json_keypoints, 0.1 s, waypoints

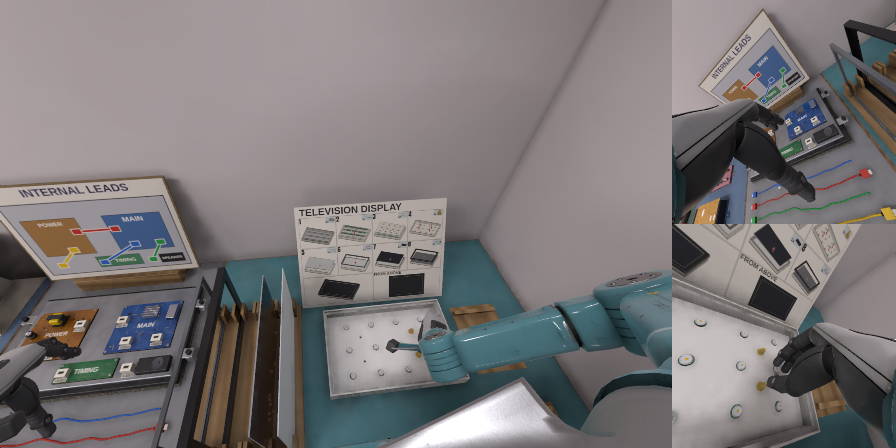R 285 -331 55, 0 0 -100, 69 -72 0, 14, tips 16 32 124, 24 61 125, 6 61 125. L 375 347 246, 0 0 -100, -100 0 0, 96, tips 15 12 123, 21 -106 124, 4 -106 125. Base. Head -20 45. Camera 96 -28 751, 67 -25 -70, -35 -94 0
{"right": {"points": [284.5, -331.0, 175.3, 272.9, -318.9, 55.2, 296.6, -343.7, 55.3], "thumb": [15.6, 31.9, 124.3], "index": [23.9, 61.0, 125.3], "middle": [6.1, 61.4, 125.0]}, "left": {"points": [374.8, 347.2, 366.2, 316.8, 347.2, 246.2, 432.8, 347.2, 246.2], "thumb": [15.1, 11.9, 123.1], "index": [21.2, -105.6, 124.3], "middle": [4.1, -106.2, 125.3]}, "base": [0.0, 0.0, 0.000], "head": [-0.352, 0.781]}

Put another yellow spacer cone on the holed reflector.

{"right": {"points": [284.3, -331.8, 179.3, 272.5, -318.5, 59.3, 296.9, -344.1, 59.2], "thumb": [15.5, 30.1, 124.3], "index": [23.9, 63.0, 125.3], "middle": [6.1, 63.4, 125.0]}, "left": {"points": [374.8, 346.9, 367.1, 316.8, 346.9, 247.1, 432.8, 346.9, 247.1]}, "base": [0.6, 0.8, 0.000]}
